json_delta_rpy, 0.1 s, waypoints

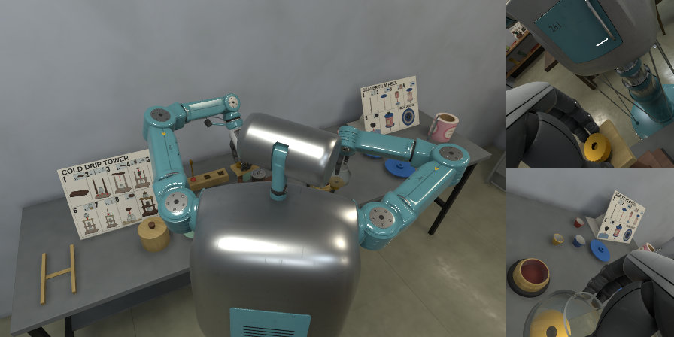R 482 -238 322, 0 0 -100, 92 -38 0, 51, tips 15 11 124, 22 77 125, 4 78 125. L 443 139 329, 1 1 -100, 78 63 1, 36, tips 15 -21 124, 21 -72 126, 4 -72 125. Base. Camera -472 20 1104, 75 6 -65, 9 -100 2

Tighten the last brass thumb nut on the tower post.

{"right": {"position": {"x": 0.0, "y": -0.8, "z": 0.6}, "rotation": {"roll": -0.4, "pitch": -0.1, "yaw": -0.8}, "grip": 0.39, "thumb": {"thumb_x": 0.9, "thumb_y": 14.3, "thumb_z": -1.2}, "index": {"index_x": -0.3, "index_y": -8.7, "index_z": -1.4}, "middle": {"middle_x": 0.6, "middle_y": -4.9, "middle_z": -1.0}}, "left": {"position": {"x": -0.6, "y": -0.2, "z": 0.4}, "rotation": {"roll": -0.6, "pitch": -0.1, "yaw": 27.0}, "grip": 0.39, "thumb": {"thumb_x": 0.2, "thumb_y": -0.1, "thumb_z": 0.0}, "index": {"index_x": 0.9, "index_y": -0.7, "index_z": 0.0}, "middle": {"middle_x": 0.0, "middle_y": 0.3, "middle_z": 0.0}}, "base": {"forward": 0.4, "left": -0.6, "turn_left": 0.0}}
